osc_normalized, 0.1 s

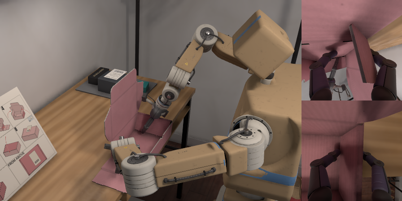R 485 -107 24, 46 -8 -89, -1 -100 9, 42, tips 0 -38 146, 0 21 147. L 509 91 24, 39 -69 -60, 91 36 18, 76, tips 0 47 146, 0 -46 145. Base. Camera -17 1110 897, 33 -81 -49, -92 -39 3

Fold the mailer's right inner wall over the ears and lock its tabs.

[0.030, 0.000, 0.001, 0.014, -0.070, -0.003, 0.43, 0.000, 0.000, 0.000, 0.000, -0.011, 0.000, 0.000, 0.000, 0.000, 0.000, 0.000, 0.000, -0.19, 0.000, 0.000, 0.000, 0.000, 0.000, 0.000, 0.000, 0.000, 0.000]
